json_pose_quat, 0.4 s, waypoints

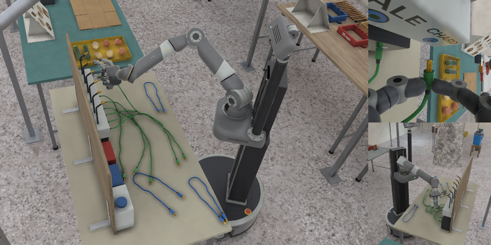R 854 -87 1012, 73 -40 -56, 32 -53 79, 6, tips 0 -17 158, 30 94 177, 0 12 161, -30 95 177. Base. Camera 231 1498 2454, 5 -68 -73, -98 -17 9
{"arm": {"position": [0.854, -0.087, 1.012], "rotation": [0.361, 0.821, 0.325, 0.300], "gripper": 0.006, "thumb": [0.000, -0.017, 0.158], "index": [0.030, 0.094, 0.177], "middle": [0.000, 0.012, 0.161], "ring": [-0.030, 0.095, 0.177]}, "base": [0.000, 0.000, 0.000]}

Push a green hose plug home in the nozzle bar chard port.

{"arm": {"position": [0.865, -0.086, 1.009], "rotation": [0.368, 0.827, 0.319, 0.280], "gripper": 0.000, "thumb": [0.000, 0.002, 0.145], "index": [0.030, 0.093, 0.177], "middle": [0.000, -0.019, 0.138]}}
